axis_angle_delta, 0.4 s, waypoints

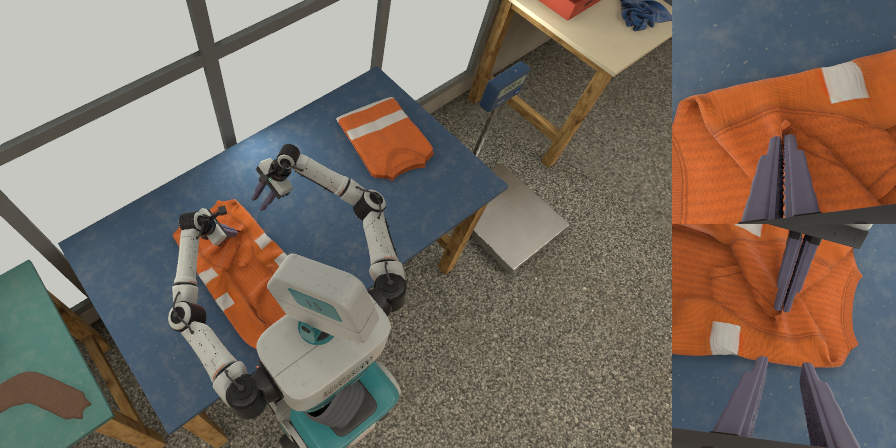R 613 -145 145, 18 41 -90, 98 2 21, 36. L 621 -26 42, 6 -47 -88, -100 -1 -7, 3. Base. Camera -280 251 1684, 38 -32 -87, -60 -80 3

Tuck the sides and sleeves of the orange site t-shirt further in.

left position: 0.1 -0.6 -1.0; rotation: -0.03 -0.07 1.00 0.1; gripper: 0.0
base: 0.0 0.0 0.0
